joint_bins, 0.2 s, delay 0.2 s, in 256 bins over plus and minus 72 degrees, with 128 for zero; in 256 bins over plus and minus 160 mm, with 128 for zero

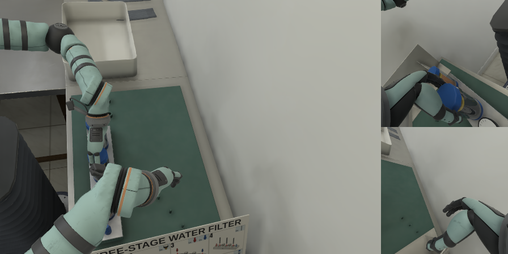R joints 81 79 -61 96 116 -75 32, 536 -280 361, 0 0 -100, 89 46 0, 66, tips 13 0 105, 18 79 105, 3 78 105. L joints 71 28 -61 95 109 -76 -3, 400 -71 190, 0 2 -100, 14 99 2, 64, tips 13 -1 105, 18 -78 106, 3 -77 105. Torso joints 340. Base. Camera 462 -525 985, 25 53 -81, 96 -24 14

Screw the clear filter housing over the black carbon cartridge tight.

128 128 128 128 128 128 128 210 128 128 128 128 128 128 128 128 128 132 126 122 138 105 113 190 204 128 128 128 128 128 128 128 128 128 128 128 128 128
